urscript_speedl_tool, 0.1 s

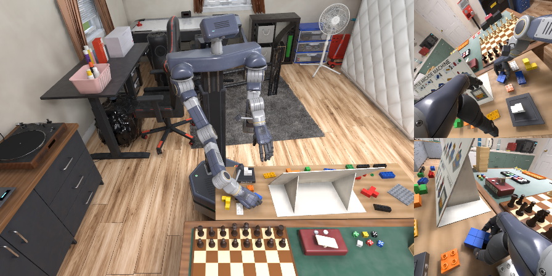R 184 1001 709, 34 86 37, 73 0 -68, 24, tips 15 19 124, 15 73 125, 6 44 71, -10 40 63, -21 39 57. L 217 825 873, 0 100 0, -23 0 97, 96, tips 15 12 123, 21 -106 124, 4 -106 125, -13 -107 122, -28 -104 102. Base. Camera 1021, -3 64 77, 100 5 0

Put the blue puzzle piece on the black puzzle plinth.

speedl(in_tool([0.055, -0.001, -0.092, 0.00, 0.00, 0.00]), a=5) # right
rq_move(230) # right
set_thumb([0.000, 0.000, 0.000]) # right
set_index([0.000, 0.000, 0.000]) # right
set_middle([0.000, 0.000, 0.000]) # right
set_ring([0.000, 0.000, 0.000]) # right
set_little([0.000, 0.000, 0.000]) # right
speedl(in_tool([0.000, 0.000, 0.000, 0.00, 0.00, 0.00]), a=5) # left
rq_move(0) # left
set_thumb([0.000, 0.000, 0.000]) # left
set_index([0.000, 0.000, 0.000]) # left
set_middle([0.000, 0.000, 0.000]) # left
set_ring([0.000, 0.000, 0.000]) # left
set_little([0.000, 0.000, 0.000]) # left
set_base([0.000, 0.000, 0.00])
